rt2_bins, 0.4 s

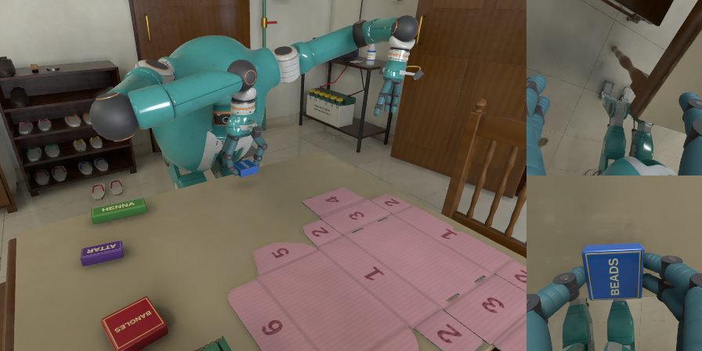R 378 -112 71, 1 0 -100, -6 -100 0, 50, tips 0 -34 145, 12 33 146, -12 33 147. L 441 366 155, 1 -17 -99, 34 -92 17, 126, tips 0 75 145, 12 -74 147, -12 -74 147. Base. Camera 1090 -557 475, -72 51 -46, 58 82 0

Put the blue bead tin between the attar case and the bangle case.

0 164 55 129 126 128 128 184 128 128 128 128 128 128 128 128 128 128 128 128 128 128 128 0 128 128 128 128 128 128 128 128 128 128 128 128
